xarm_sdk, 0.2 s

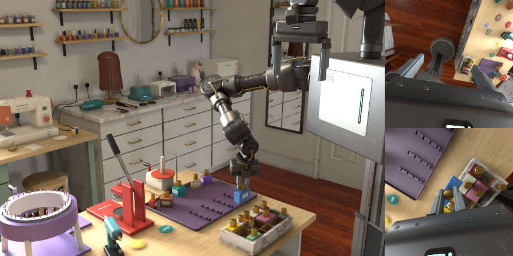R 255 -396 174, -7 -25 -97, -96 29 -1, 21. L 400 149 724, 0 0 -100, 45 -89 0, 110. Base. Camera 981 988 881, -33 -90 -28, -94 35 -1
right.set_servo_cartesian([255.4, -395.9, 174.0, -179.6, -15.0, -106.8])
right.set_gripper_position(161)
left.set_servo_cartesian([400.1, 148.7, 724.0, -179.8, 0.0, 27.0])
left.set_gripper_position(850)
base.move(0.0, 0.0, 0.0)

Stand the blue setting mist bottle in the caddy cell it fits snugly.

right.set_servo_cartesian([220.0, -346.6, 172.8, -180.0, -15.2, -106.9])
right.set_gripper_position(0)
left.set_servo_cartesian([400.2, 149.0, 724.2, -179.8, 0.1, 27.0])
base.move(0.1, -0.1, 0.0)
